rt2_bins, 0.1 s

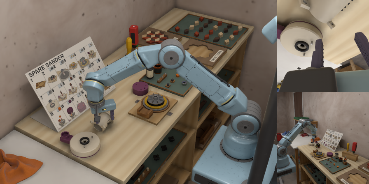R 609 271 921, 0 0 -100, -62 -78 0, 56. Base. Camera -183 1172 1948, 44 -67 -60, -84 -54 -1

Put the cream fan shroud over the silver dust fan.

0 134 145 127 129 127 119 57 128 128 128
